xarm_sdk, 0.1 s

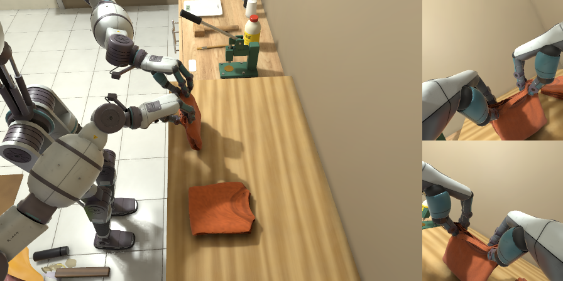R 456 -63 170, 52 25 -82, 81 15 56, 0, tips 18 44 153, 29 62 154, 7 65 155. L 456 52 171, 52 -25 -82, -81 14 -56, 2, tips 21 -42 154, 30 -65 155, 6 -65 155. Base. Camera 495 -731 922, 4 60 -80, 100 -7 0
right.set_servo_cartesian([456.0, -63.2, 170.0, 145.7, -7.1, 105.5])
right.set_gripper_position(0)
right.move_thumb(18.3, 43.7, 153.4)
right.move_index(29.0, 62.3, 154.5)
right.move_middle(6.5, 65.1, 155.0)
left.set_servo_cartesian([456.0, 52.4, 170.7, -145.3, -7.5, -105.2])
left.set_gripper_position(14)
left.move_thumb(21.5, -42.3, 154.1)
left.move_index(30.0, -64.9, 155.3)
left.move_middle(6.4, -64.6, 154.6)
base.move(0.0, 0.0, 0.0)

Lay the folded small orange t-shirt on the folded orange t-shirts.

right.set_servo_cartesian([464.5, -68.1, 181.4, 149.6, -8.2, 105.0])
right.move_thumb(25.2, 75.7, 140.1)
right.move_index(28.1, 42.7, 145.6)
right.move_middle(7.0, 53.1, 149.2)
left.set_servo_cartesian([464.6, 48.5, 183.1, -148.8, -8.3, -104.7])
left.set_gripper_position(0)
left.move_thumb(24.8, -76.9, 140.1)
left.move_index(28.5, -41.8, 144.7)
left.move_middle(7.1, -54.4, 149.3)
